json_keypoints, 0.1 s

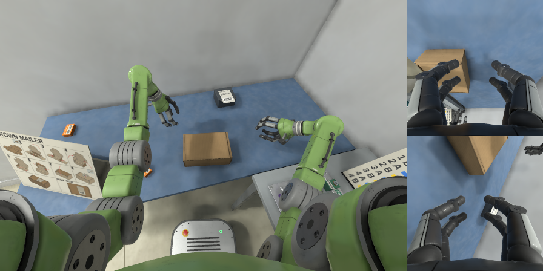R 544 -289 160, 44 62 -65, 38 53 76, 33, tips 19 -25 146, 18 24 147, -18 25 146, -18 -25 147. L 627 140 161, -2 -34 -94, 100 -2 -1, 59, tips 19 38 147, 18 -37 146, -18 -38 146, -18 38 147. Base. Head -2 56. Camera 121 9 765, 55 -2 -84, -3 -100 1
{"right": {"points": [490.9, -363.1, 238.2, 533.9, -303.0, 140.0, 554.1, -274.9, 180.5], "thumb": [18.9, -25.0, 146.1], "index": [18.4, 24.3, 146.7], "middle": [-18.4, 25.0, 146.3], "ring": [-18.4, -24.8, 146.6]}, "left": {"points": [628.6, 181.6, 273.6, 665.9, 139.5, 160.5, 587.2, 140.8, 161.5], "thumb": [18.6, 37.6, 146.8], "index": [18.4, -37.2, 146.3], "middle": [-18.4, -37.5, 146.4], "ring": [-18.4, 37.7, 146.9]}, "base": [0.0, 0.0, 0.000], "head": [-0.032, 0.978]}

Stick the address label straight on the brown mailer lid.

{"right": {"points": [480.2, -371.5, 240.0, 524.3, -310.5, 142.8, 544.0, -282.8, 183.6], "index": [18.4, 24.1, 145.9], "middle": [-18.4, 24.8, 146.2], "ring": [-18.4, -24.9, 146.5]}, "left": {"points": [618.1, 172.9, 282.0, 656.8, 131.7, 169.1, 578.1, 133.0, 169.0], "thumb": [18.6, 37.7, 146.8], "index": [18.4, -37.5, 146.3], "middle": [-18.4, -37.8, 146.4], "ring": [-18.4, 37.3, 146.9]}, "base": [-0.6, -0.8, -0.001], "head": [-0.033, 0.978]}
